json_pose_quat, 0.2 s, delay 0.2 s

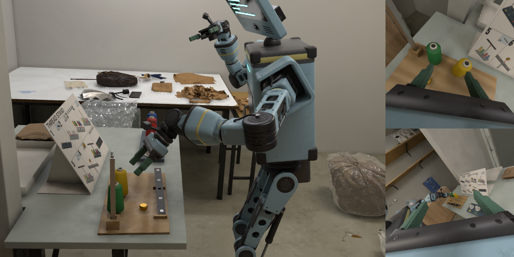R 324 -306 510, 48 87 -13, 77 -49 -41, 110. L 499 449 142, 64 25 -73, 36 -93 0, 76. Base. Camera 267 1682 724, 3 -94 -33, -100 -5 5
{"right": {"position": [0.324, -0.306, 0.510], "rotation": [0.448, -0.714, -0.238, -0.483], "gripper": 0.110}, "left": {"position": [0.499, 0.449, 0.142], "rotation": [0.067, -0.914, -0.171, -0.362], "gripper": 0.076}, "base": [0.000, 0.000, 0.000]}

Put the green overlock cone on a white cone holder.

{"right": {"position": [0.325, -0.306, 0.510]}, "left": {"position": [0.497, 0.504, 0.142], "rotation": [0.086, -0.903, -0.218, -0.360]}}
